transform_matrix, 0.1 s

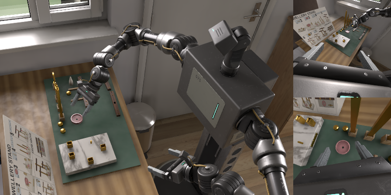R 527 -423 81, 66 19 -73, 28 -96 0, 79. L 415 141 357, 33 -83 -46, -94 -30 -13, 110. Base. Camera 885 645 1503, -38 -53 -76, -87 49 9
right matrix: 0.696 0.282 0.660 0.527 0.204 -0.959 0.195 -0.423 0.688 -0.001 -0.726 0.081; gripper: 0.079
left matrix: 0.033 -0.945 0.326 0.415 -0.475 -0.302 -0.826 0.141 0.879 -0.128 -0.459 0.357; gripper: 0.110
base: 0.000 0.000 0.000

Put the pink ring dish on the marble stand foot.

right matrix: 0.697 0.283 0.659 0.529 0.204 -0.959 0.196 -0.419 0.687 -0.002 -0.726 0.074
left matrix: 0.033 -0.945 0.326 0.416 -0.475 -0.302 -0.826 0.141 0.879 -0.128 -0.459 0.357
